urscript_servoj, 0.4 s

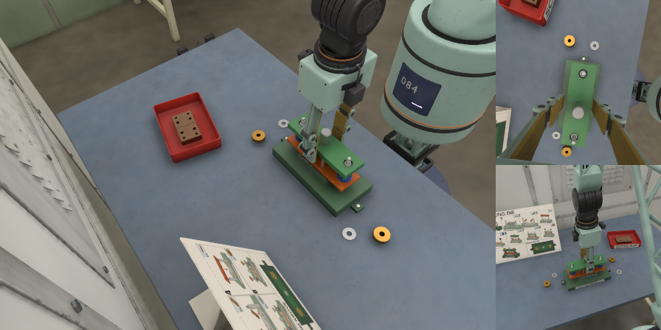R joints -2 33 143 2 4 -89, 500 20 118, 0 0 -100, -100 1 0, 74. Torso joints 220. Base. Camera 929 376 790, -31 -50 -81, -81 59 -6
servoj([-0.0406, 0.5674, 2.4936, 0.0291, 0.0781, -1.5521])
rq_move(148)
set_torso([0.220])
set_base([0.000, 0.000, 0.0000])

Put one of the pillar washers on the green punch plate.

servoj([-0.0405, 0.5372, 2.4904, 0.0224, 0.1110, -1.5454])
set_base([0.000, 0.000, -0.0006])
